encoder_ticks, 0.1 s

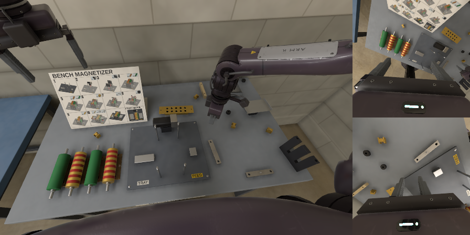R joints 110 41 -124 102 -67 10 -92, 482 -215 990, 0 -1 -100, -87 48 0, 36. L joints 158 30 -141 95 -83 53 153, 467 247 1292, 0 0 -100, 35 -94 0, 110. Torso joints 809. Base. Camera 129 -9 1510, 58 -7 -81, -12 -99 0
3303,2515,634,3214,1286,2162,1000,36,3849,2386,445,3132,1106,2655,3785,110,809,0,0,2048

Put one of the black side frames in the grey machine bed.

3319,2623,607,3261,1276,2133,1012,36,3848,2386,446,3132,1107,2654,3786,110,810,0,0,2048
